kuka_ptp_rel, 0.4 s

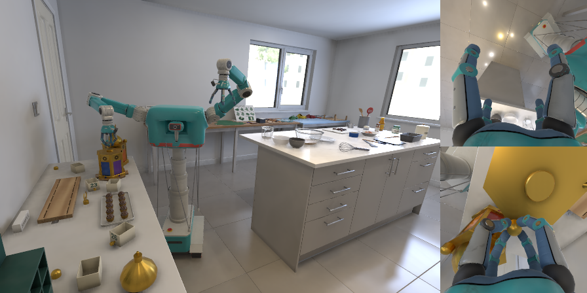R joints 89 105 -84 132 -76 80 -55, 315 -396 186, -1 0 -100, 15 -99 0, 19, tips 0 -14 123, 16 0 123, 0 18 124, -17 0 122. L joints 137 77 -95 88 -50 114 -47, 377 319 483, 0 0 -100, 0 -100 0, 126, tips 0 73 123, 73 0 123, 0 -73 123, -73 0 123. Torso joints 417. Base. Camera 1714 241 577, -96 5 -27, 4 100 4

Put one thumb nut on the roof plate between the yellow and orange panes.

R: PTP_REL {A1 -0.83, A2 -0.27, A3 -0.35, A4 0.46, A5 -1.15, A6 -1.10, A7 0.57}
R: GRIP(4.2)
